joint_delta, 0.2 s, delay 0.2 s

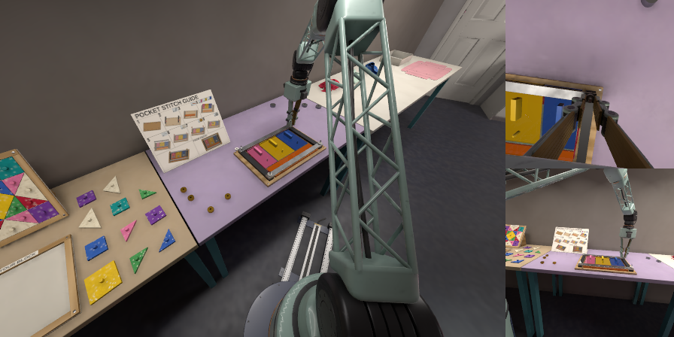R joints 16 54 74 0 53 -41, 945 -258 66, 0 0 -100, 42 -91 0, 20. Torso joints 37. Base. Head -13 48. Camera 57 192 705, 66 -15 -74, -23 -97 0

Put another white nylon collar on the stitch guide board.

R500503496500506500513 B500500500
